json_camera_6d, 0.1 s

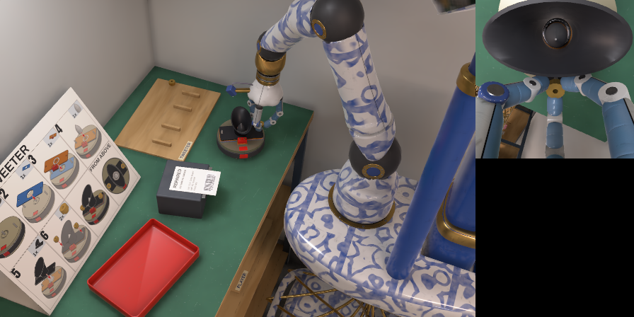R 63 -95 1515, -8 70 71, 39 -63 67, 14, tips 0 -15 146, 14 8 146, -12 7 146. Base. Camera 1946, 1 -67 -74
{"arm": {"position": [0.063, -0.095, 1.515], "rotation": [-0.918, -0.328, 0.223, 0.389, -0.632, 0.670], "gripper": 0.014, "thumb": [0.000, -0.015, 0.146], "index": [0.014, 0.008, 0.146], "middle": [-0.012, 0.007, 0.146]}, "base": [0.000, 0.000, 0.000]}

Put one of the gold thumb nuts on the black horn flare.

{"arm": {"position": [0.063, -0.093, 1.517], "rotation": [-0.917, -0.330, 0.222, 0.390, -0.632, 0.670], "gripper": 0.000, "thumb": [0.000, -0.007, 0.142], "index": [0.001, 0.000, 0.138], "middle": [0.001, 0.003, 0.140]}, "base": [0.000, 0.000, 0.000]}
